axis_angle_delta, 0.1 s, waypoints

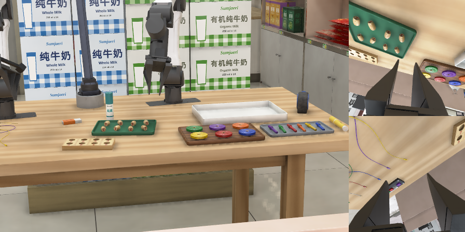R 339 -305 123, 48 1 -88, 48 83 27, 75. L 327 157 107, 44 -21 -87, 20 97 -14, 30. Camera 2077 -316 496, -92 28 -25, 30 95 -2

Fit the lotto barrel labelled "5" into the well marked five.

left position: -0.2 -3.5 -0.8; rotation: 0.37 -0.17 -0.91 8.2
